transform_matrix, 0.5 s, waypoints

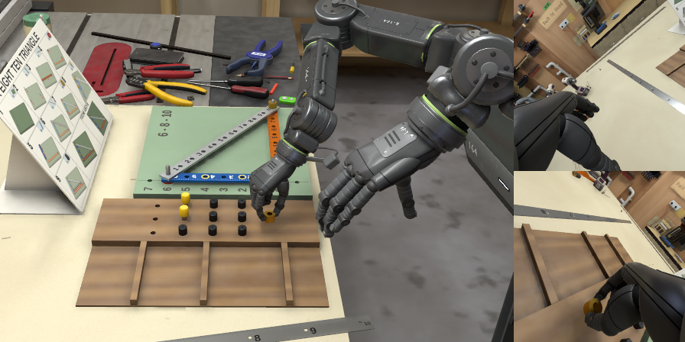R 481 -133 62, 0 0 -100, 94 35 0, 8, tips 12 24 104, 13 52 105, 5 37 59, -8 34 53, -17 33 48. L 471 319 393, 0 0 -100, -100 0 0, 81, tips 13 10 103, 18 -89 104, 3 -90 105, -11 -90 102, -24 -88 86. Base. Camera 710 879 829, -16 -82 -54, -98 17 3
right matrix: -0.348 0.938 -0.002 0.481 0.938 0.348 -0.001 -0.133 0.000 -0.002 -1.000 0.062; gripper: 0.008; thumb: 0.012 0.024 0.104; index: 0.013 0.052 0.105; middle: 0.005 0.037 0.059; ring: -0.008 0.034 0.053; little: -0.017 0.033 0.048
left matrix: 0.000 -1.000 -0.002 0.471 -1.000 0.000 -0.002 0.319 0.002 0.002 -1.000 0.393; gripper: 0.081; thumb: 0.013 0.010 0.103; index: 0.018 -0.089 0.104; middle: 0.003 -0.090 0.105; ring: -0.011 -0.090 0.102; little: -0.024 -0.088 0.086
base: 0.000 0.000 0.000

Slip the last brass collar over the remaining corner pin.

right matrix: -0.206 0.979 -0.005 0.553 0.979 0.206 0.000 -0.210 0.001 -0.005 -1.000 0.093; gripper: 0.000; thumb: 0.013 0.035 0.101; index: 0.015 0.040 0.101; middle: 0.005 0.037 0.055; ring: -0.008 0.034 0.049; little: -0.017 0.033 0.044
left matrix: 0.000 -1.000 -0.001 0.471 -1.000 0.000 -0.001 0.319 0.001 0.001 -1.000 0.393
